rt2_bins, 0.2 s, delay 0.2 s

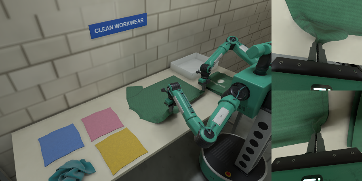R 402 83 67, -12 2 -99, 0 -100 -2, 3. L 330 558 128, 5 0 -100, 0 -100 0, 4. Base. Camera -368 1295 1025, 69 -43 -58, -56 -83 -5

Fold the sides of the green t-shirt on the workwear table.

0 133 128 130 128 139 128 246 143 128 129 129 141 128 247 128 128 128
